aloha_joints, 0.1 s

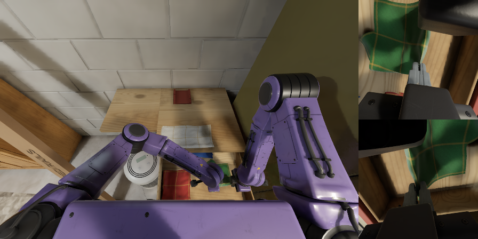R joints 114 2 -8 140 -15 29 -96, 217 -294 809, -3 -5 -100, 100 0 -3, 10. L joints 69 -11 64 95 -100 -68 46, 218 -181 809, -2 -25 -97, -100 0 2, 2. Torso joints 825. Base. Head 0 54. Camera 123 0 1531, 58 0 -81, 0 -100 0
[1.208, -0.186, 1.116, 1.659, -1.753, -1.189, 0.798, 0.03, 1.981, 0.035, -0.132, 2.443, -0.258, 0.510, -1.674, 0.10, 0.825, 0.000, 0.000, 0.000, -0.001, 0.949]

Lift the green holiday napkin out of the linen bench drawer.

[1.269, -0.170, 1.169, 1.688, -1.681, -1.227, 0.782, 0.02, 2.124, 0.042, -0.147, 2.486, -0.250, 0.404, -1.650, 0.06, 0.824, 0.000, 0.000, 0.000, -0.001, 0.946]
